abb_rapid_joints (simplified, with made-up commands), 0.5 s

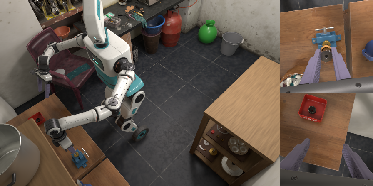R joints 72 39 -58 110 60 -97 -130, 539 -158 977, 45 7 -89, 17 -99 0, 82. L joints 98 41 -79 52 -95 106 -165, 581 390 1022, 0 0 -100, -6 100 0, 26. Torso joints 336. Base. Camera 516 990 2040, -36 -50 -79, -76 64 -5
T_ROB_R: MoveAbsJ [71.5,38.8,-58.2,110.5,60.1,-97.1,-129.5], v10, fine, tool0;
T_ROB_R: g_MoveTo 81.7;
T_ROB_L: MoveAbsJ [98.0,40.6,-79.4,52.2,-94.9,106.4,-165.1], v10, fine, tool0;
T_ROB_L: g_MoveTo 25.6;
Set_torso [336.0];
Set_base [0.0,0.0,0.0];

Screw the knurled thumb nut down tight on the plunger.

T_ROB_L: MoveAbsJ [98.0,40.6,-79.4,52.2,-94.9,106.4,-166.0], v10, fine, tool0;
T_ROB_L: g_MoveTo 40.6;
